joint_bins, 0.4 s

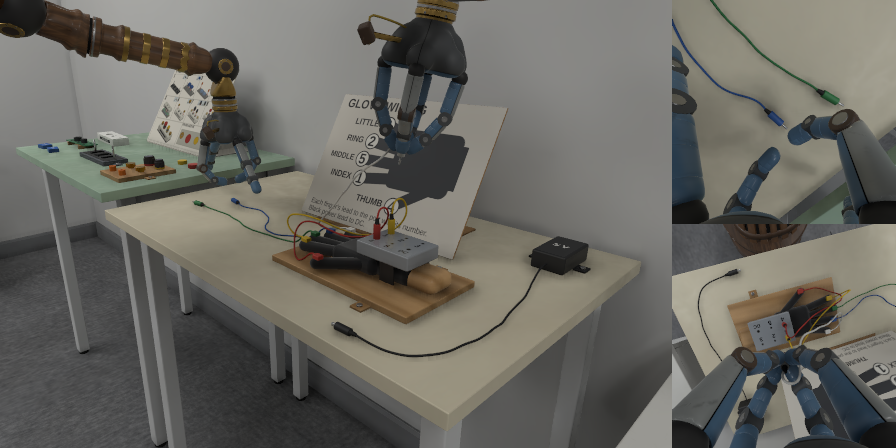R joints 37 59 -75 86 69 -100 13, 716 -158 232, -13 15 -98, 86 50 -4, 5, tips 0 -12 178, 13 1 179, -1 13 179, -12 0 179. L joints 50 59 -90 64 62 -76 8, 755 426 48, 0 -1 -100, -99 15 -1, 22, tips 0 20 163, 146 0 158, 0 -21 163, -146 0 157. Torso joints 503. Base. Camera 89 -666 373, 65 69 -33, 73 -69 0

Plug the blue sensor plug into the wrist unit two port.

143 125 101 137 97 148 87 0 128 128 128 128 128 128 128 128 128 128 128 128 128 128 128 127 128 128 128 28 128 128 128 128 128 128 128 128 128 128 128 128 128 128 128 128
